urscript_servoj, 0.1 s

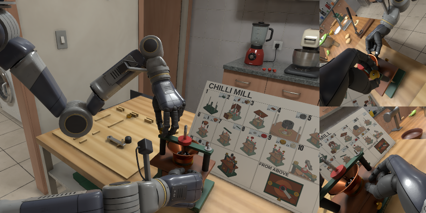R joints 66 -19 -62 99 38 -32 15, 512 -36 987, 44 80 -41, 88 -48 1, 0, tips 19 35 124, 17 55 124, 6 44 73, -10 40 64, -21 40 58. L joints -7 39 6 88 36 -113 -60, 484 73 1063, 0 0 -100, -16 99 0, 17, tips 16 -30 124, 24 -63 125, 5 -62 125, -10 -43 56, -22 -42 51. Torso joints 703. Base. Camera 269 -473 1392, 31 86 -40, 94 -33 3
servoj([1.1452, -0.3311, -1.0745, 1.7192, 0.6553, -0.5585, 0.2703]) # right
rq_move(255) # right
set_thumb([0.019, 0.035, 0.124]) # right
set_index([0.017, 0.055, 0.124]) # right
set_middle([0.006, 0.044, 0.073]) # right
set_ring([-0.010, 0.040, 0.064]) # right
set_little([-0.021, 0.040, 0.058]) # right
servoj([-0.1297, 0.6724, 0.1070, 1.5344, 0.6234, -1.9741, -1.0482]) # left
rq_move(210) # left
set_thumb([0.016, -0.030, 0.124]) # left
set_index([0.024, -0.063, 0.125]) # left
set_middle([0.005, -0.062, 0.125]) # left
set_ring([-0.010, -0.043, 0.056]) # left
set_little([-0.022, -0.042, 0.051]) # left
set_torso([0.703])
set_base([0.000, 0.000, 0.0000])

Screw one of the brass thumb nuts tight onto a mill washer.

servoj([1.1580, -0.3261, -1.0901, 1.7013, 0.6384, -0.5618, 0.2797]) # right
rq_move(246) # right
set_thumb([0.015, 0.033, 0.124]) # right
set_index([0.015, 0.060, 0.125]) # right
set_ring([-0.010, 0.041, 0.064]) # right
servoj([0.0440, 0.7800, -0.1674, 1.3526, 0.8727, -2.0099, -1.2300]) # left
rq_move(249) # left
set_thumb([0.015, -0.041, 0.121]) # left
set_index([0.023, -0.058, 0.124]) # left
set_middle([0.006, -0.060, 0.124]) # left
set_ring([-0.011, -0.042, 0.057]) # left
set_little([-0.021, -0.041, 0.051]) # left
set_torso([0.701])
set_base([0.000, 0.000, -0.0002])
